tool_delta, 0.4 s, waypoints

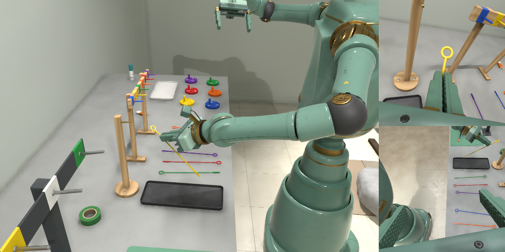R 174 276 1261, 2 62 -78, -99 -11 -12, 110. L -75 507 820, -80 39 46, 46 -11 88, 2. Camera 1508, 0 50 87, 100 0 0

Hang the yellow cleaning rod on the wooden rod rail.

R500500500 L532565529510549506498
